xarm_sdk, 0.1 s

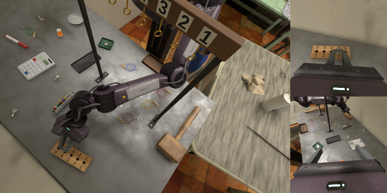R 409 -341 272, 32 74 -59, 94 -32 11, 110. L 778 196 72, 72 16 -68, 21 -98 0, 21. Base. Camera 645 370 669, -37 -15 -92, -67 72 15
right.set_servo_cartesian([409.4, -340.6, 271.7, 169.3, -53.0, 79.7])
right.set_gripper_position(850)
left.set_servo_cartesian([777.6, 196.0, 71.6, -179.8, -47.3, 12.2])
left.set_gripper_position(162)
base.move(0.0, 0.0, 0.0)

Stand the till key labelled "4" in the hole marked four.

right.set_servo_cartesian([409.5, -340.7, 271.5, 169.2, -53.0, 79.8])
left.set_servo_cartesian([791.2, 199.1, 62.9, -180.0, -47.6, 12.3])
left.set_gripper_position(0)
base.move(-0.1, 0.0, 0.0)
